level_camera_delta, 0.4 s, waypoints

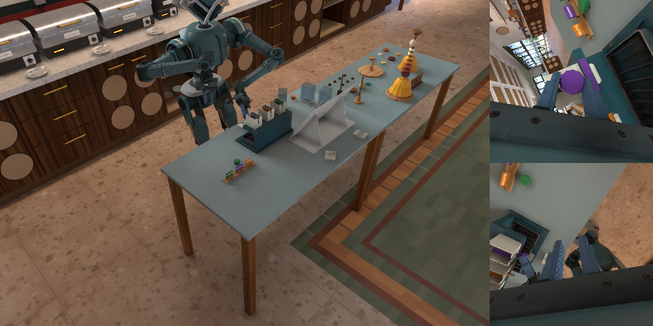R -212 1032 1681, 0 100 -1, -100 0 1, 22. L -23 1196 1780, 20 36 -91, 41 81 41, 33. Base. Camera 1362, -2 66 75, 100 2 0

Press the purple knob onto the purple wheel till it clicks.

R500500500 L502500498500500500481 B501500500
